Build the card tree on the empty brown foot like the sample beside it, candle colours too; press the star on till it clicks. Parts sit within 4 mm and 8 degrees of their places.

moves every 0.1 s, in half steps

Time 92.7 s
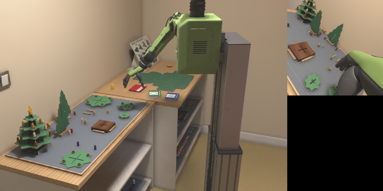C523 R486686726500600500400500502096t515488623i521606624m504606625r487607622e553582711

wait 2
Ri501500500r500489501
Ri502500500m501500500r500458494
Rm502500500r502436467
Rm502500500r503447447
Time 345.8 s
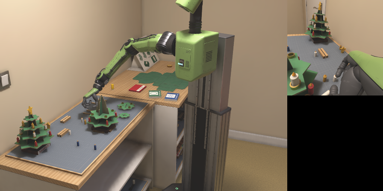C523 R415718708509591460406494466012t518528606i518566607m507544574r490540566e484627746

R546518486497500485500
R529510488498500489500
hold
R504500499
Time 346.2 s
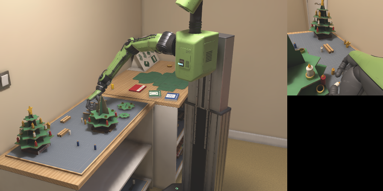C523 R423721706516589458406501466012t518528606i518566607m507544574r490540566e485626747

R502498500500498500500
hold
R500500500
R500500498
R503502488
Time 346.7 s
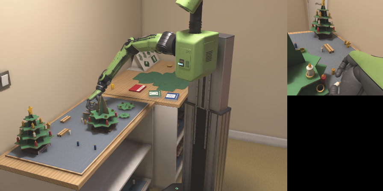C523 R423721706516589458406501465012t518528606i518566607m507544574r490540566e485626747

R507504479500502502500
R510506472
R513506470
R510504474502502500500
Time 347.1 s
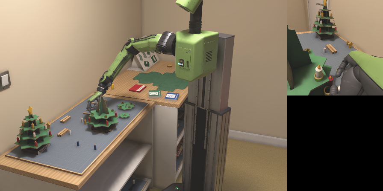C523 R425722701515590458406500466012t518528606i518566607m507544574r490540566e486627747

R506502481
R504500491
hold
R500500500
Rt500504500i500496500
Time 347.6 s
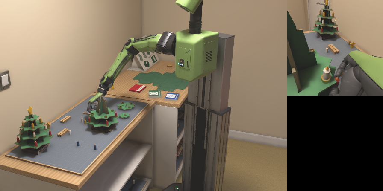C523 R426723699515590459406500467011t518528606i518566607m507544574r490540566e485626747

Rt500505500
Ri500495500
Ri501495500
Ri501495500
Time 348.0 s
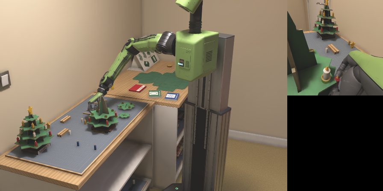C523 R426723699515590459406500467004t518533606i518560608m507544574r490540566e486626747

Rt500501500i501495500
Rt500502500i500495500
Rt500500499i500499499
Rt500503498i500498498m500500498r500500498
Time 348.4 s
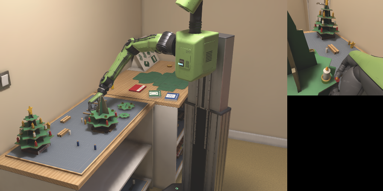C523 R426722699515590459406500467003t518533606i518557608m507544574r490540566e486626747

Rm500500497r500500497
Rt500504499i500497499
Rm500500497r500500497
Ri501496499m500500497r500500497
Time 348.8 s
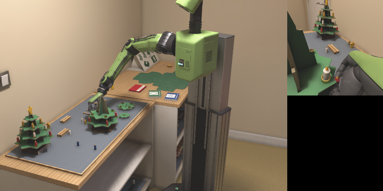C523 R426723699515590459406500467001t517534606i518557608m507544570r490540562e486626747

Rm500500497
Rt501504498i501495498m500500497r500500497
hold
R497494503494498501500m500500497r500501498
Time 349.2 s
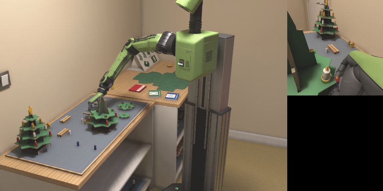C523 R426722699515590458406500467001t518534606i519557608m507544567r490540559e486626747

R496490507486496499500
R501488513480496496500
R507488514479498491500m500501499r499501499
R514492511483496494500
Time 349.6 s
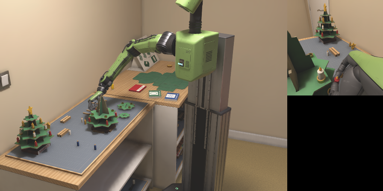C523 R426720701519583447406499465002t518534606i519557608m507544565r490542558e487629748

R519496506486492497500
R520500500492492498500
R515500495498494500500
R508500494500496500500
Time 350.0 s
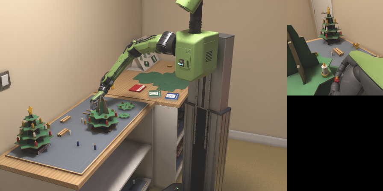C523 R429720701522580445408498461002t518534606i519557608m507545564r489542557e489631748

R503500497
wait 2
R500502502
R500504502500502502500
R500506500503502503500
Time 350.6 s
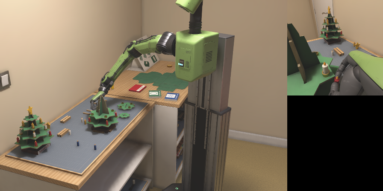C523 R430720701522580445408498460002t518534606i519557608m507545564r489542557e489631748

R502508498507500504500
R502508498511496505500
R500506498511494507500
R500504498513492507500
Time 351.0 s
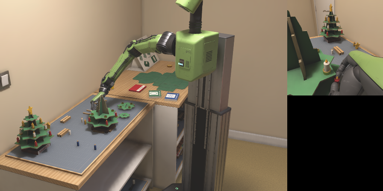C523 R430722701520584450409497458002t518534606i519557608m507545564r489542557e489630748

R501504496513492505500
hold
hold
Rt500503499
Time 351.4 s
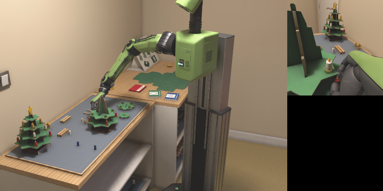C523 R430722700520588456411498455002t518534606i519557608m507545564r489542557e487628748

hold
Rt500502499i501497498
Rt500501499i500499499
Rt500499500i500501500
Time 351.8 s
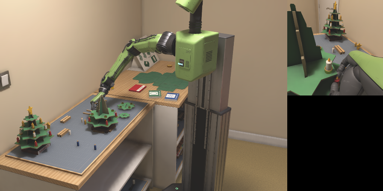C523 R430722701520588456411498455002t518534606i519557608m507545564r489542557e487628748

Rt500498500i499502500
Rt500496500i500503500
Rt500495500i500504500
Rt499495500i499507500m500499504r500499504
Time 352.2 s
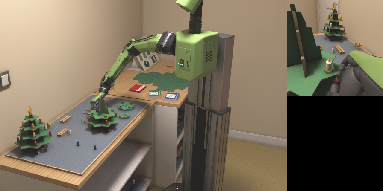C523 R430722701520588456411498455007t518530606i518560608m507545564r489542557e487628748

Rt500497500m500499507r500499505
Rt500499500m500499507r501498506
Rm500500506r501499505
R500500502
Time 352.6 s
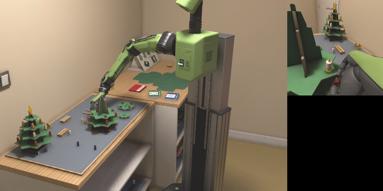C523 R430722700520588456411497455012t518527606i517566608m507544572r490540563e487628748

R496500509r500500502
R492498519
R487492530r500500501
R486486536500498500500
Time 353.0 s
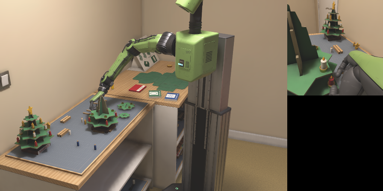C523 R428722704520587456411498455012t518528606i517566608m507544574r490540565e487628748

R489486530
R494488519498498498500
R496492507
hold
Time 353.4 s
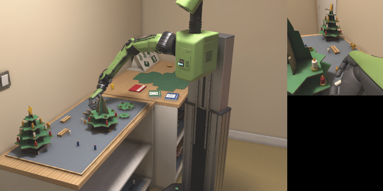C523 R427719709521587455411498454012t518528606i517566608m507544574r490540566e486627747

R500500500
hold
R498500500
R490498498502502502500
R477498495503506507500
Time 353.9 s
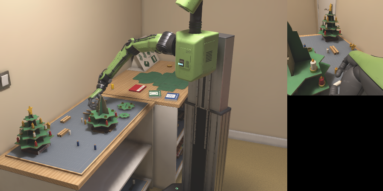C523 R425719709520587456411497455012t518528606i517566608m507544574r490540566e486627747

R457496492505512513500
R439492490508518518500
R423488487509524523500
R418484484510526527500
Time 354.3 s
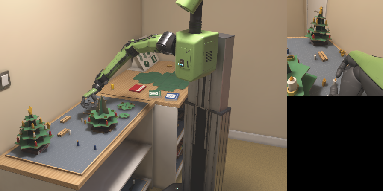C523 R411717706502591459406487467012t518528606i517566608m507544574r490540566e485629746

R420482480512526529500
R423480477514526530500
R428478472516524530500
R433474469516524528500
